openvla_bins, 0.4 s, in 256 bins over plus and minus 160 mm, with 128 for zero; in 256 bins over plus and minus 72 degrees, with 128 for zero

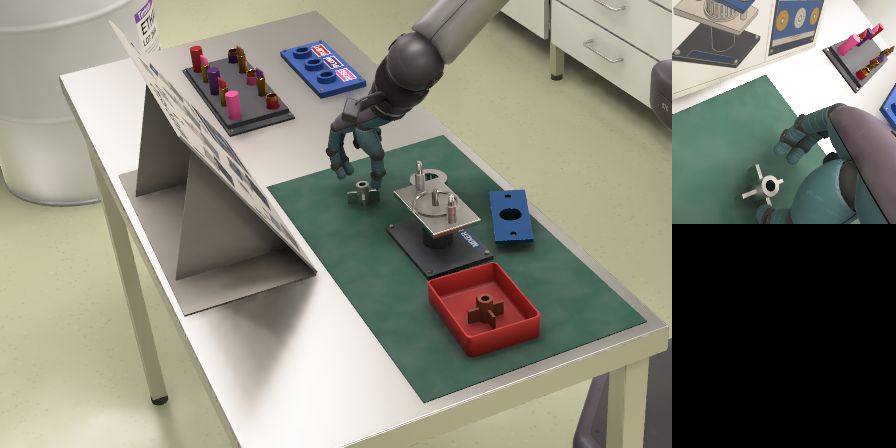R 36 -74 1665, 10 84 54, -71 -32 63, 46, tips 15 16 124, 23 78 126, 6 77 125, -10 41 66, -21 39 59. Base. Camera 903, -10 -83 -55

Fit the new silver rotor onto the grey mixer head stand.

130 141 136 128 128 128 85 128 131 128 128 123 128 128 124 128 128 128 128 128 128 128 128 128 128
